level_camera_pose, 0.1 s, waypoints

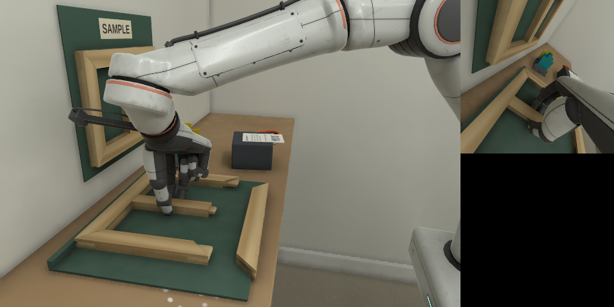R -115 320 583, 1 100 3, 17 -3 98, 24, tips 21 43 176, 34 89 177, 9 89 177, -15 61 79, -31 59 72. Base. Camera 1148, 1 35 94, 100 -2 0
R471580396501600503517497598024t500500500i500500500m500500500r500500500l500500500 B500500500

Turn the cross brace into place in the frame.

R471580396501600503516496599012t500499500i500501500m500501500l501500500
